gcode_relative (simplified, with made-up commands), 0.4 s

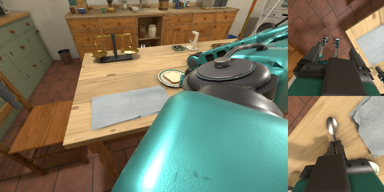R 130 -592 12, 0 0 -100, 95 30 0, 11. L 451 -42 242, 0 0 -100, 0 -100 0, 94. Camera 82 -73 447, 37 -65 -67, -87 -50 0

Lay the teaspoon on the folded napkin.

T1 G91 G1 X1.1 Y0.4 Z11.0 A0.0 B0.0 C0.0 S5.1
